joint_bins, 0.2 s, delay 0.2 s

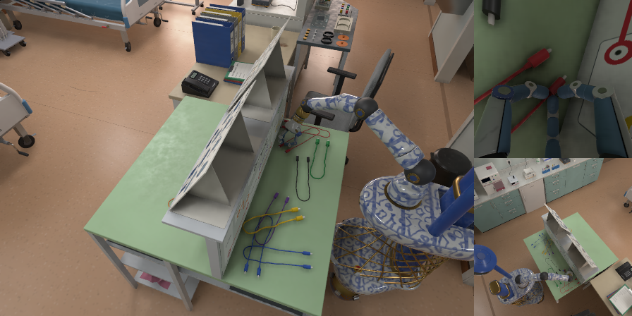R joints 31 59 0 65 40 58 -46, 657 -195 8, 34 43 -84, 94 -19 28, 11, tips 0 -16 132, 15 8 132, -7 4 133. Torso joints 468. Base. Camera 532 962 1185, 21 -62 -75, -95 -32 0

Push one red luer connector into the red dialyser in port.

128 125 128 128 127 131 131 7 128 128 129 129 129 129 127 129 130 128 128 128 128
